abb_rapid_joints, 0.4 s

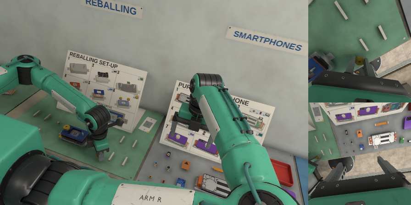R joints 8 114 -1 116 115 -87 23, 417 -489 256, 0 0 -100, 0 -100 0, 110. L joints 87 -4 -98 101 -95 83 61, 390 -160 34, 0 0 -100, -70 -71 0, 26. Torso joints 610. Base. Camera -125 -486 793, 76 19 -61, 32 -94 11
T_ROB_R: MoveAbsJ [8.5,114.0,-0.7,115.9,114.9,-86.9,23.3], vmax, fine, tool0;
T_ROB_R: g_MoveTo 110.0;
T_ROB_L: MoveAbsJ [86.8,-4.2,-97.9,101.1,-94.9,83.0,61.1], vmax, fine, tool0;
T_ROB_L: g_MoveTo 26.4;
Set_torso [610.4];
Set_base [0.0,0.0,0.0];

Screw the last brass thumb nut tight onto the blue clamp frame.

T_ROB_R: MoveAbsJ [8.4,114.0,-0.6,115.9,114.9,-86.9,23.3], vmax, fine, tool0;
T_ROB_L: MoveAbsJ [88.9,0.2,-94.9,104.1,-92.6,85.4,84.5], vmax, fine, tool0;
T_ROB_L: g_MoveTo 15.7;
Set_base [-0.1,0.1,0.0];
